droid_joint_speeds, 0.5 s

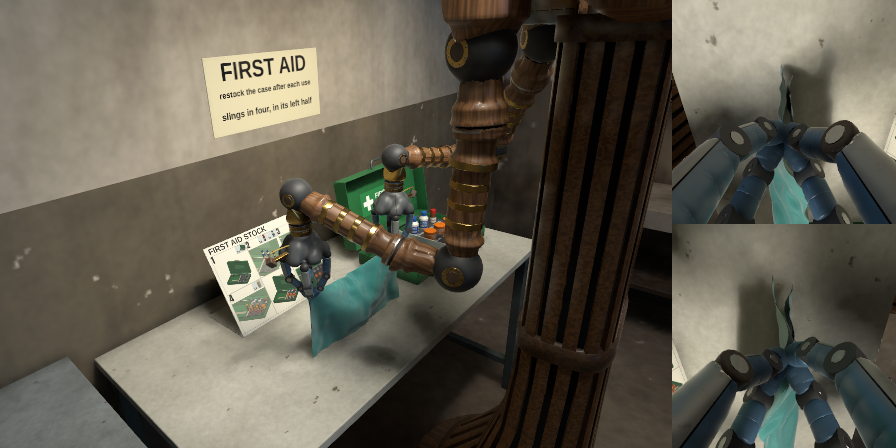R joints 55 39 -112 119 37 -97 -59, 437 -44 1025, 1 6 -100, -62 78 5, 0, tips 0 -8 180, 14 0 180, 4 10 178, -12 0 179. L joints -23 -4 35 117 6 -115 -152, 480 323 1025, -1 -6 -100, 79 61 -5, 0, tips 0 9 179, 10 1 180, 2 -9 178, -10 1 179. Torso joints 650. Base. Camera -231 1122 1678, 56 -73 -40, -81 -59 -5

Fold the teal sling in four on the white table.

[0.02, 0.00, -0.03, 0.06, -0.01, -0.03, 0.04, 1.00, 0.000, 0.000, 0.000, 0.000, 0.000, 0.000, 0.000, 0.000, 0.000, 0.000, 0.000, 0.000, -0.81, -0.15, 0.73, 0.06, 0.20, 0.00, 0.19, 1.00, 0.000, 0.000, 0.000, 0.000, 0.000, 0.000, 0.000, 0.000, 0.000, 0.000, 0.000, 0.000, 0.000, 0.000, 0.000, 0.000]
